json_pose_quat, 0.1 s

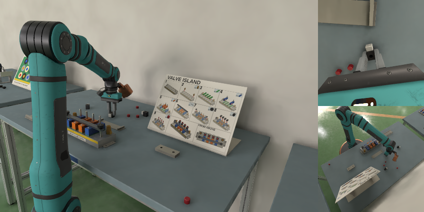R 622 148 25, 0 0 -100, -7 100 0, 21. Camera -385 -568 469, 88 37 -31, 40 -92 4
{"arm": {"position": [0.622, 0.148, 0.025], "rotation": [0.001, 0.033, -0.999, 0.001], "gripper": 0.021}}

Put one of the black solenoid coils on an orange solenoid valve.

{"arm": {"position": [0.619, 0.148, 0.035], "rotation": [0.001, 0.055, -0.999, 0.001], "gripper": 0.009}}
